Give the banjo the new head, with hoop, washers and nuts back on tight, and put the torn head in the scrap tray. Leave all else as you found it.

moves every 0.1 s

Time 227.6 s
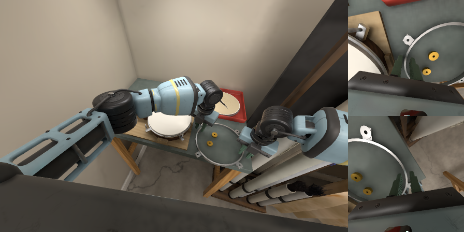C548 R572625310500600499580499440020e631555263 L530623343500600499580500440020e460563312

R500511500 L500512500
R500507500 L500507500
R500503500
L500500500
R500500500500500500480 L500500500500500500480
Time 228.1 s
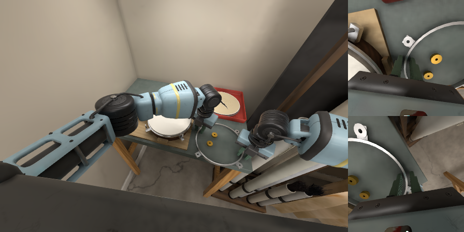C548 R572629310500600499580499440020e631557263 L530628343500600500580500440020e460565312

hold
R500500500
hold
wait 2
R500499499 L500499500
R500496499 L500496500
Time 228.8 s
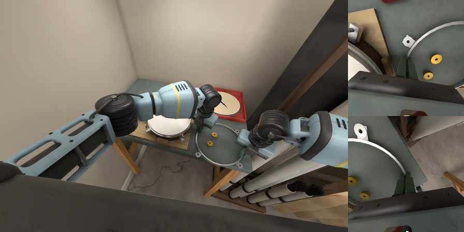C548 R572629310500600499580499440004e631557263 L530628343500600500580500440004e460565311

R500489500 L499489501
R500482500 L499482501
R500474499 L499473501
R499467500 L499466501
R495461502e500482502 L495461503e493477506
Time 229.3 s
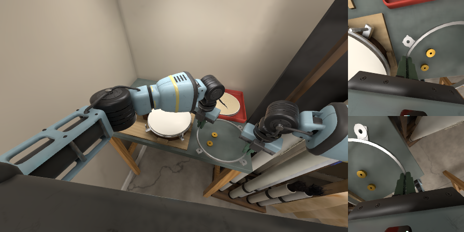C548 R572618310500600500580499440004e632552262 L530616343500600500580500440004e459559313

R488461504e496482509 L488461506
R475472511e487488521 L475473513
R464487517e478496531 L464488519
R458497521e472500535 L458497522
R457499521e469501534 L457499522
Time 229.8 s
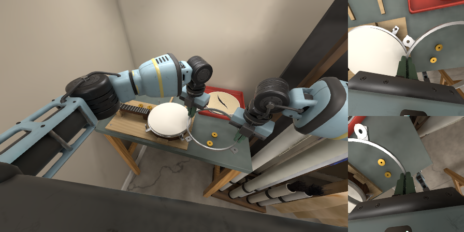C548 R558606317501600499579499439004e622547275 L516605350500600499579499439004e446553316

R457500520e467501532 L457499521
R458500520501499501500e465501529 L458499521
R457500520e464501527 L458499522
R457500520e462501525 L457500522
R459500519e462501522 L459501520
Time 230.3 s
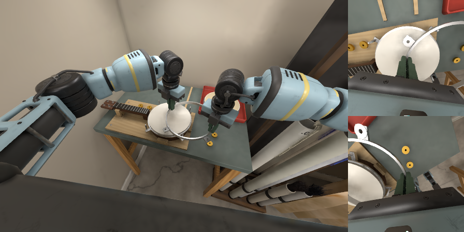C548 R537606326500600499579499439004e602548291 L495605359500600499579499439004e429553317

R465499517e466500517 L465499518
R479500510e479501510 L479500511
R493500503e493500503
hold
hold
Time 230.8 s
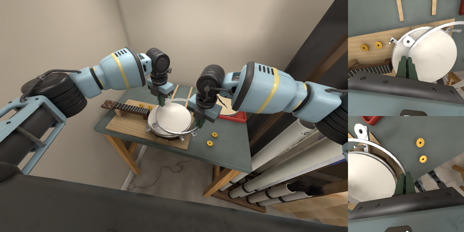C548 R525606332500600500579500439004e593548295 L483605365500600500579499439004e424552316

R499501499500499500500
R499500500
hold
hold
hold
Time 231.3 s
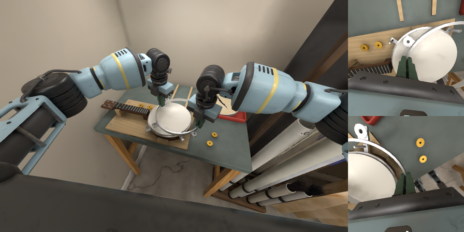C548 R525606332500600499579500439004e593548295 L483605365500600500579500439004e424552316

R493501502 L493501503
R485502504 L485502505
R481502504 L481502505
R482502504 L482502505
R483502504 L483502505
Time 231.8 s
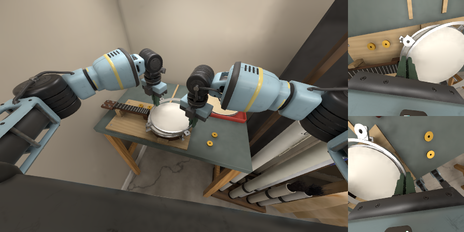C548 R517607334500600499579499439004e586549298 L475606367500600500579500439004e419553315

R485502504 L485502505
R490501503 L490501504
hold
hold
hold
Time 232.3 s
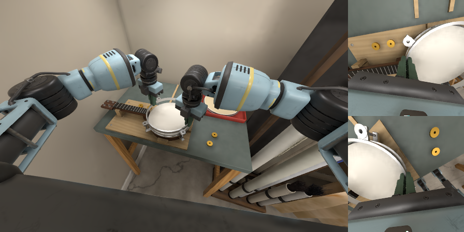C548 R514608335500600499579499439004e582549299 L472607368500600500579500439004e417553315

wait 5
R500500499 L500500500
R501501499 L500501500
R501502499 L500502500
R501503499 L500503500
R500504499 L500503500
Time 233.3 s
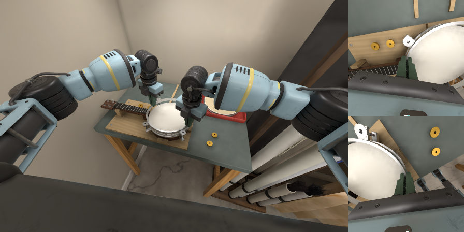C548 R514608335500600500579500439004e582550299 L472608368500600500579500439004e417554315

R500504500 L500504500
R500504500 L500504500
R500504499 L500503500
R501503499500500500500 L500503500
R501503499 L501503500
